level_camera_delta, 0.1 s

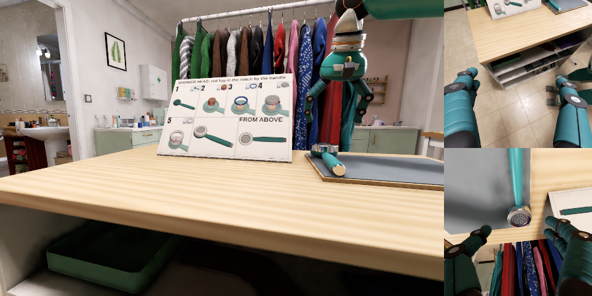R 277 -3 491, 7 94 32, -95 -4 32, 90, tips 0 -54 145, 12 53 146, -12 53 146. L -421 -104 62, 46 66 60, 75 6 -65, 126, tips 0 75 145, 12 -74 147, -12 -74 147. Base. Head -45 9. Camera 984, 0 16 99, 100 0 0

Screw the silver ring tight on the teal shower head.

R498492487510493496501t500500500i500500500m500501500 L500500500 B500500500
